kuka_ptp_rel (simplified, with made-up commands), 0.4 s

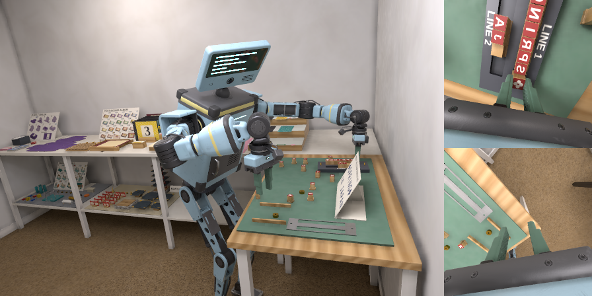R joints 114 54 -77 85 -90 104 39, 540 -373 214, 0 1 -100, -14 -99 -1, 36. L joints 97 51 -77 66 -90 86 37, 582 412 60, 0 -16 -99, -39 91 -15, 19. Torso joints 447. Base. Camera 1053 -1118 633, -64 71 -29, 76 64 -11

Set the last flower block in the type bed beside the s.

R: PTP_REL {A1 0.01, A2 0.03, A3 0.01, A4 0.10, A5 0.01, A6 0.02, A7 0.06}
L: PTP_REL {A1 -0.31, A2 -0.30, A3 -0.06, A4 -0.92, A5 -0.35, A6 -0.73, A7 -0.67}
L: GRIP(0.0)
